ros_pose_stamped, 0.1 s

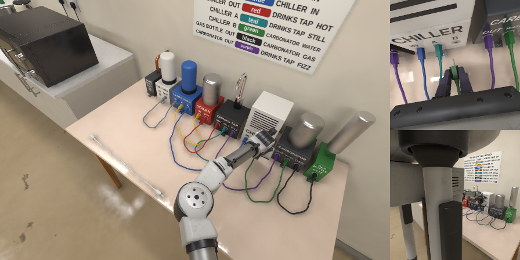R 928 205 81, 43 2 -90, 5 -100 1, 18. Base. Camera 336 184 829, 55 35 -76, 57 -82 3
pose: {position: {x: 0.9282, y: 0.2049, z: 0.0808}, orientation: {x: -0.975, y: -0.027, z: -0.220, w: 0.002}}
gripper: {position: 0.0176}
base: {forward: 0.0000, left: 0.0000, turn_left: 0.000}

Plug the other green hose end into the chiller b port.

pose: {position: {x: 0.9485, y: 0.1987, z: 0.0628}, orientation: {x: -0.975, y: 0.003, z: -0.224, w: -0.003}}
gripper: {position: 0.0000}
base: {forward: -0.0001, left: 0.0000, turn_left: 0.000}
